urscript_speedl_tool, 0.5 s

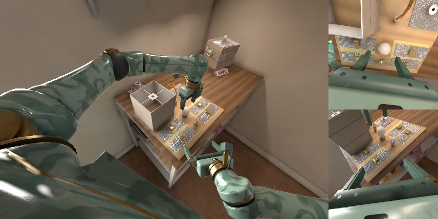R 148 472 189, -14 57 81, 99 0 17, 110. L 120 448 407, -1 100 0, 77 1 63, 69. Base. Camera 570, 0 77 63, 100 0 0

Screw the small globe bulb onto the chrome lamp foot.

speedl(in_tool([0.000, 0.000, 0.000, 0.00, 0.00, 0.00]), a=5) # right
rq_move(0) # right
speedl(in_tool([0.006, 0.006, 0.071, -0.01, -0.01, 0.00]), a=5) # left
rq_move(95) # left
set_base([0.000, 0.000, 0.000])
